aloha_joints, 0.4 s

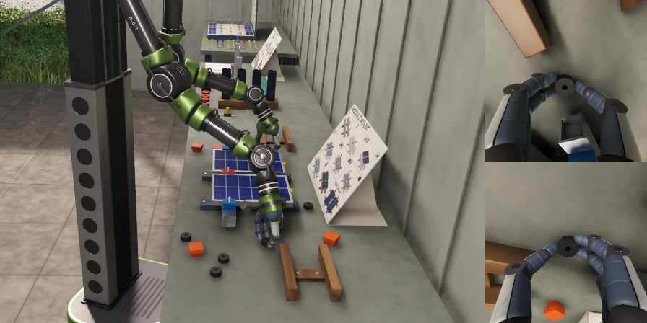R joints 4 22 42 -43 -42 -108, 595 -305 18, 0 0 -100, -65 76 0, 21, tips 0 -18 144, 12 20 146, -12 20 146. L joints 20 -10 82 29 -40 133, 419 309 18, -1 0 -100, 99 -16 -1, 24, tips 0 21 146, 12 -21 147, -12 -20 147. Torso joints 837. Base. Camera 888 -1573 845, -26 87 -41, 95 31 5
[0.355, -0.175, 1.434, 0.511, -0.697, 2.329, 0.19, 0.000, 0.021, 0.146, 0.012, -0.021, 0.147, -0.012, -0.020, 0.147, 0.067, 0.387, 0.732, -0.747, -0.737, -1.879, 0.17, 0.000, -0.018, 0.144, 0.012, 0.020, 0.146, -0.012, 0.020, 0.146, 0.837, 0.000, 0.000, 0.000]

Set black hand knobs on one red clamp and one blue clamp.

[0.355, -0.175, 1.434, 0.511, -0.697, 2.328, 0.06, 0.000, 0.003, 0.138, 0.012, -0.007, 0.142, -0.012, -0.008, 0.142, 0.067, 0.387, 0.733, -0.746, -0.738, -1.880, 0.05, 0.000, -0.005, 0.138, 0.012, 0.007, 0.142, -0.012, 0.007, 0.142, 0.837, 0.000, 0.000, 0.000]
